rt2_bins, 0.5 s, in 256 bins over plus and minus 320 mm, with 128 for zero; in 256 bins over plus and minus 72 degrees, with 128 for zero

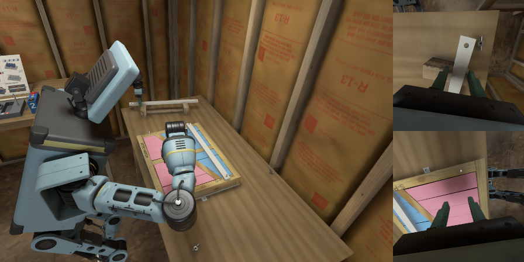R 416 -166 142, 0 0 -100, -100 0 0, 44. L 418 599 69, 0 0 -100, 24 97 0, 44. Base. Camera 202 -805 843, 35 73 -59, 91 -40 4

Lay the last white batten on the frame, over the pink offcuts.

0 128 128 128 128 128 128 153 128 128 128 128 128 127 213 128 128 128
